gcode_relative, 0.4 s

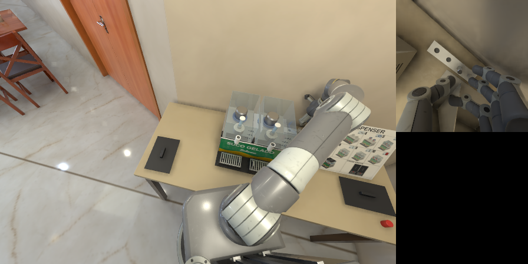R 527 -604 133, 6 -7 -100, 25 -97 8, 28, tips 0 -27 176, 30 31 178, 0 25 178, -30 -16 152. Base. Camera 11 146 921, 56 -8 -82, -15 -99 0

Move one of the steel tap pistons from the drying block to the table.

G91 G1 X-0.2 Y0.1 Z-34.6 A0.0 B0.0 C0.0 S27.4
